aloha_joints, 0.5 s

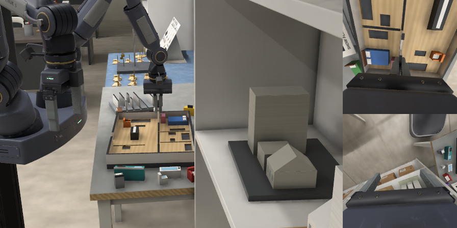R joints -4 9 -31 91 -14 72 -23, 386 -430 338, 0 0 -100, 0 100 0, 110. L joints -5 39 -40 114 12 26 69, 379 357 91, 0 0 -100, -96 -27 0, 5. Torso joints 590. Base. Camera 888 -1392 709, -24 91 -33, 97 25 -2
[-0.089, 0.673, -0.695, 1.987, 0.217, 0.454, 1.201, 0.05, -0.074, 0.152, -0.549, 1.596, -0.245, 1.265, -0.407, 1.00, 0.590, 0.000, 0.000, 0.000]

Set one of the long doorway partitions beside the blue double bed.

[0.011, 0.762, -0.611, 1.971, 0.261, 0.359, 1.158, 0.00, -0.075, 0.151, -0.549, 1.597, -0.245, 1.265, -0.407, 1.00, 0.590, 0.000, 0.000, 0.000]
